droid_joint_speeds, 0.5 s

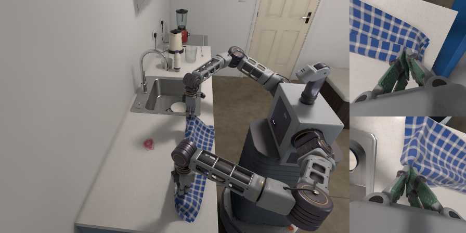R joints 115 31 -107 90 -69 87 -125, 590 -100 1037, -1 -1 -100, 0 100 -1, 4. L joints 122 62 -116 90 -76 93 -125, 588 412 1036, -1 1 -100, -49 87 1, 4. Torso joints 281. Camera 566 908 1844, 9 -77 -64, -99 -11 0

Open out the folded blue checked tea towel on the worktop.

[-0.23, -0.24, -0.07, -0.50, -0.07, -0.11, -0.27, 0.95, -0.31, -0.34, -0.01, -0.51, 0.06, -0.22, -0.20, 1.00, 0.000]
